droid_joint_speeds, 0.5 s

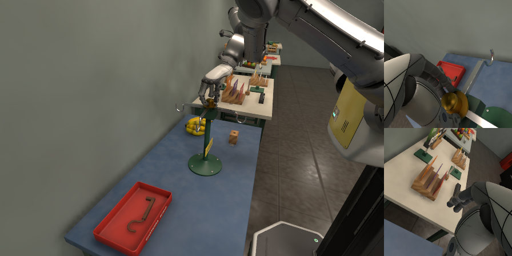R joints 126 76 -122 97 -88 101 -55, 548 -416 414, 0 0 -100, -8 -100 0, 104, tips 9 -10 133, 26 113 134, 7 112 136, -11 44 71. L joints 122 25 -102 106 100 -91 153, 581 -26 338, 0 0 -100, -55 -84 0, 36, tips 14 -24 134, 26 -77 135, 6 -77 135, -11 -43 71. Torso joints 711. Base. Camera 387 704 616, 30 -82 -48, -93 -36 3

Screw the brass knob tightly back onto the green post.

[0.00, 0.00, 0.00, 0.00, 0.00, 0.00, 0.00, 0.00, 0.000, 0.000, 0.000, 0.000, 0.000, 0.000, 0.000, 0.000, 0.000, 0.000, 0.000, 0.000, 0.00, 0.01, 0.00, 0.02, -0.02, 0.01, -0.02, 0.87, 0.002, -0.014, 0.001, 0.000, 0.014, 0.000, 0.000, 0.010, 0.000, 0.000, 0.000, 0.000, 0.000, 0.000, 0.000, 0.000]
